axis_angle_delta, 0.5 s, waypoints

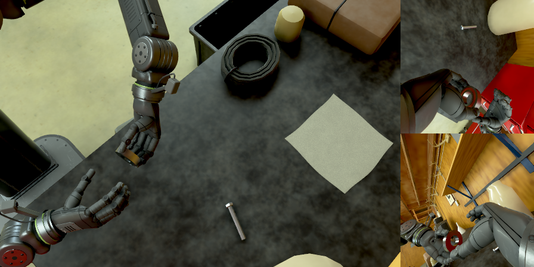R 468 192 214, -25 97 -4, 88 25 41, 73, tips 13 -4 105, 18 82 105, 3 82 105, -10 83 102, -24 83 88. L 456 263 201, 24 -97 -6, -34 -14 93, 44, tips 12 -11 104, 17 -67 105, 3 -69 105, -11 -62 102, -23 -62 92. Camera 748 171 919, -29 28 -91, 70 72 0

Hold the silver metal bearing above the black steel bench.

right position: -1.0 3.9 -0.7; rotation: 0.99 -0.13 0.07 2.6; gripper: 7.3; index: 0.0 0.0 0.0; ring: 0.0 0.1 0.0; little: 0.0 0.0 0.0
left position: 0.2 -2.0 0.5; rotation: -0.92 0.13 0.37 3.8; gripper: 3.0; thumb: 0.2 -3.3 -1.0; index: -0.1 2.0 -0.4; middle: 0.0 1.2 -0.3; ring: 0.1 0.4 -0.1; little: 0.0 0.0 0.0
